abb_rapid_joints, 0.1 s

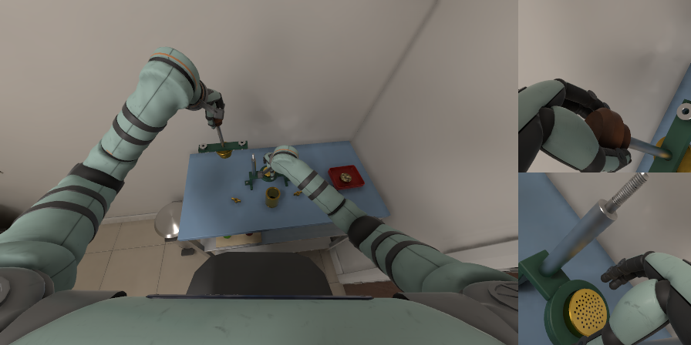R joints 32 13 -37 88 34 -84 57, 504 -39 100, 0 0 -100, 97 25 0, 74, tips 12 -3 105, 20 83 105, 5 85 105. L joints 54 35 -27 118 84 -132 88, 487 126 366, 10 6 -99, -97 23 -9, 28, tips 13 -18 105, 20 -59 105, 5 -58 105. Torso joints 345. Base. Camera 88 1 685, 57 0 -83, 1 -100 0
T_ROB_R: MoveAbsJ [32.4,12.9,-37.0,88.4,33.7,-84.2,57.1], vmax, fine, tool0;
T_ROB_R: g_MoveTo 73.9;
T_ROB_R: Set_thumb [12.2,-2.7,104.6];
T_ROB_R: Set_index [19.9,82.9,105.1];
T_ROB_R: Set_middle [5.3,84.6,105.0];
T_ROB_L: MoveAbsJ [53.7,34.9,-27.0,118.4,83.8,-132.0,88.3], vmax, fine, tool0;
T_ROB_L: g_MoveTo 27.9;
T_ROB_L: Set_thumb [12.9,-18.0,104.6];
T_ROB_L: Set_index [20.3,-59.0,105.2];
T_ROB_L: Set_middle [5.0,-57.9,104.9];
Set_torso [345.4];
Set_base [0.0,0.0,0.0];

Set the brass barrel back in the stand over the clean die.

T_ROB_R: MoveAbsJ [27.8,13.5,-37.0,96.6,33.5,-89.6,59.4], vmax, fine, tool0;
T_ROB_R: g_MoveTo 71.7;
T_ROB_R: Set_thumb [12.3,-3.4,104.6];
T_ROB_R: Set_index [19.9,81.4,104.9];
T_ROB_R: Set_middle [5.3,81.7,105.0];
T_ROB_L: MoveAbsJ [54.0,35.1,-27.0,118.6,84.4,-132.5,88.8], vmax, fine, tool0;
T_ROB_L: g_MoveTo 12.8;
T_ROB_L: Set_thumb [13.4,-28.5,102.9];
T_ROB_L: Set_index [19.5,-53.4,103.4];
T_ROB_L: Set_middle [5.0,-53.6,103.0];
Set_base [0.1,0.1,0.0];
